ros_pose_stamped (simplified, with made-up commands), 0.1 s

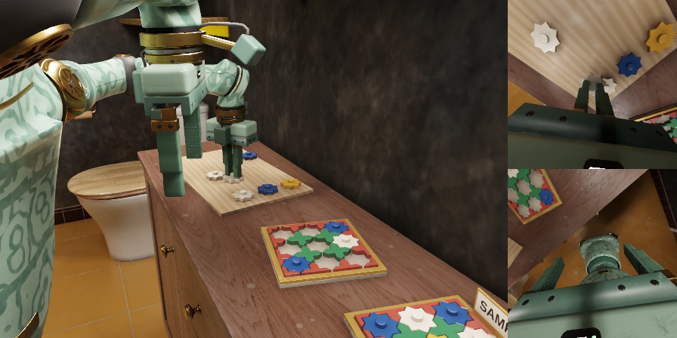R 411 3 1000, 0 0 -100, 0 -100 0, 110. L 424 439 823, 0 0 -100, 87 -50 0, 13. Base. Camera 515 -450 1169, -5 93 -36, 100 4 -3
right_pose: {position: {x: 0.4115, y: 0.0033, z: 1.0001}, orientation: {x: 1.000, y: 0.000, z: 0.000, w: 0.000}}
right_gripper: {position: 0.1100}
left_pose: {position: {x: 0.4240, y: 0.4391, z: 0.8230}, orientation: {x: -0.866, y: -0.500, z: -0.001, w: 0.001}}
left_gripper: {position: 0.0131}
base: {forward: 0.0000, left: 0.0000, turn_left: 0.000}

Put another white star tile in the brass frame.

right_pose: {position: {x: 0.4117, y: 0.0033, z: 1.0000}, orientation: {x: 1.000, y: 0.000, z: 0.000, w: 0.000}}
left_pose: {position: {x: 0.4457, y: 0.3940, z: 0.8234}, orientation: {x: -0.850, y: -0.526, z: 0.000, w: 0.001}}
left_gripper: {position: 0.0003}
